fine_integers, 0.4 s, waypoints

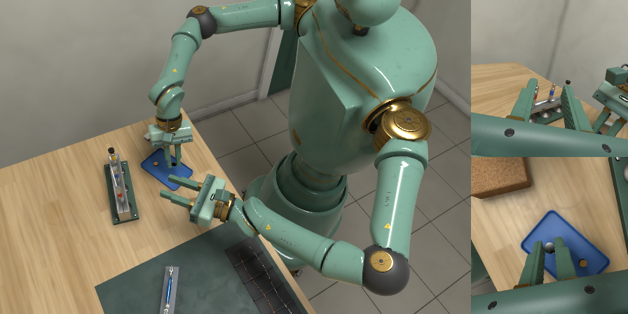R 550 -2 67, 2 35 -94, 100 -4 1, 15. L 594 146 191, 79 -62 0, -62 -79 1, 34. Camera 675 586 946, -28 -52 -81, -94 33 11
55039,-227,6674,-20723,-19964,-3789,1526,59399,14573,19146,18320,-6233,18331,3390

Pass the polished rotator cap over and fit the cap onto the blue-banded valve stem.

58545,155,16898,-24376,-15991,-4379,970,58281,8013,18049,18571,-5906,18584,3390
